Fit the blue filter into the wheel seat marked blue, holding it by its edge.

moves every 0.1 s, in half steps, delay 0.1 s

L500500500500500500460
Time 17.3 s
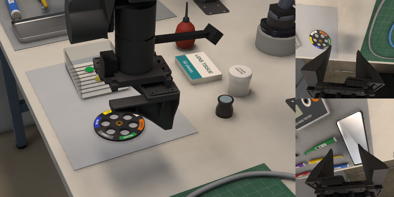C536 R460620550503600500531499405075 L507621410503600502531501405075

L492504516500506498460
L479510542499516496462
L467516569499528494500
L459518588499538494500
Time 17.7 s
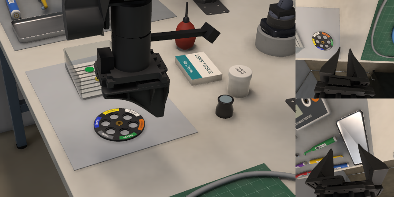C536 R460620550503600500531499405075 L505622414505600502525500403026

L458518592499540494500
L458516592499540494500
L458516592497540495500
L460518598497540495500
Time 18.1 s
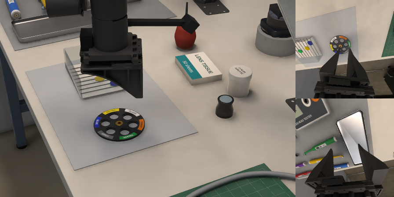C536 R460620550503600500531499405075 L496625433508600499498500400026

L462520600498540499500
L460520600498540500500
L459520594499540504500
L460522590500540508500
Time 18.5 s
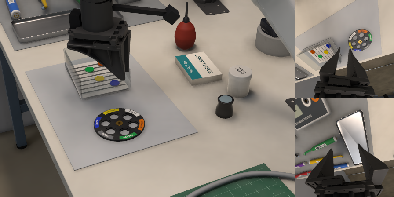C536 R460620550503600500531499405075 L489628449507600498477499403026

L465522578500534508500
L469518567500528510500
L474514547500520508500
hold
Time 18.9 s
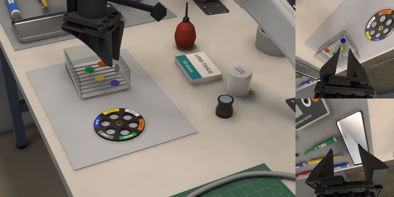C536 R460620550503600500531499405075 L483630464500600498457498410026

L492508510
hold
hold
L497522497499496496500
L502544489502488489500
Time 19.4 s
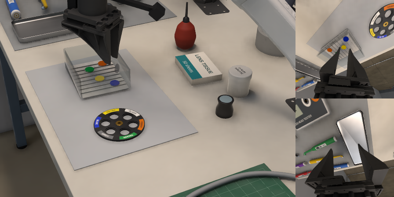C536 R460620550503600500531499405075 L482631465499600498457498410026

L502558491501484485500
L498556490
L496540493
L497522497
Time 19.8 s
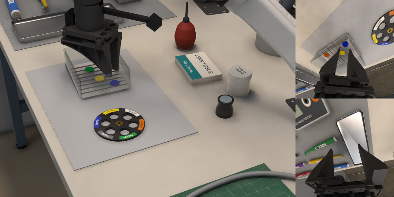C536 R460620550503600500531499405075 L482638464505600499462501407026

L501514498
hold
hold
hold
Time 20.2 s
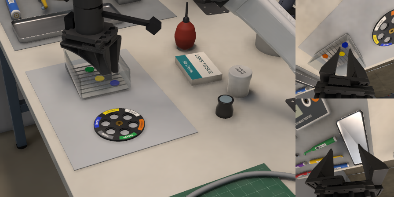C536 R460620550503600500531499405075 L482639464505600498462501407026

L502522500499498496500
L506536501498500492500
L508542498498500490500
L507540496498498490500
L506532499
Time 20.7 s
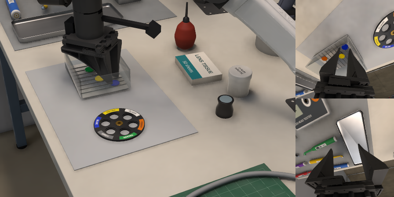C536 R460620550503600500531499405075 L483642464508600498462501408026

hold
hold
L504524499499500494497
hold
hold
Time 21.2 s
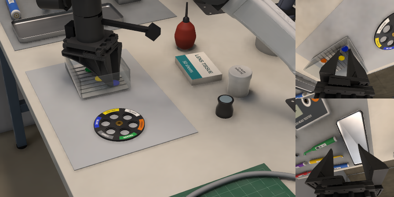C536 R460620550503600500531499405075 L483643463509600497462500408023

L502524501501498496497
hold
L505524503501500496497
hold
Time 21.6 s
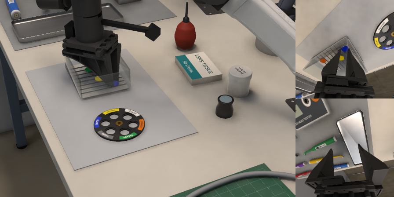C536 R460620550503600500531499405075 L483643463508600497462500407020

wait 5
L505520503
L503498505502500500500
L499474506503500503500
L498448509506500509500
L496424507508500515500
L492406485507494519500
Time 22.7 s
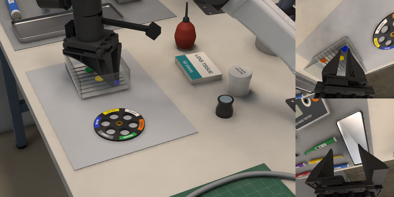C536 R460620550503600500531499405075 L484640463508600497462501408019

L490406459507488521500
L483432430507480521500
L482468406507472519500
L485498393507470521500
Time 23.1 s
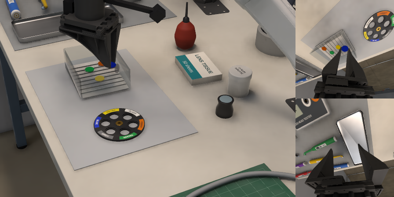C536 R460620550503600500531499405075 L481628455496600501470500405019

L491510393508470525500
L499520408508470525500
L502530430509470520500
L506548457508478506500
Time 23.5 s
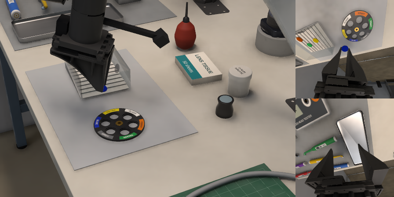C536 R460620550503600500531499405075 L479631438483599502487500401019

L511560485504488493500
L512554497504494489500
L510544500502498489500
L509534502502498491500
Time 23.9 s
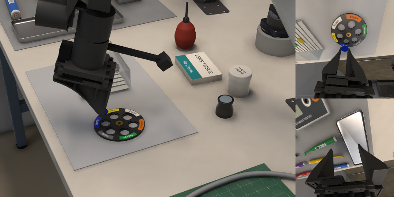C536 R460620550503600500531499405075 L480640433482598503496502400019

hold
hold
hold
L506518499499500496500
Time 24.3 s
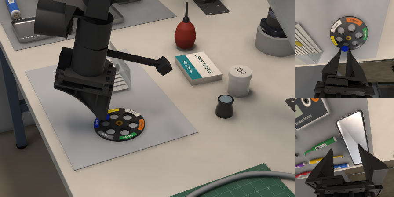C536 R460620550503600500531499405075 L481642433484599503497503400019

L507520494497500495500
L506522492
L507522496497500495500
L506522499498500492500
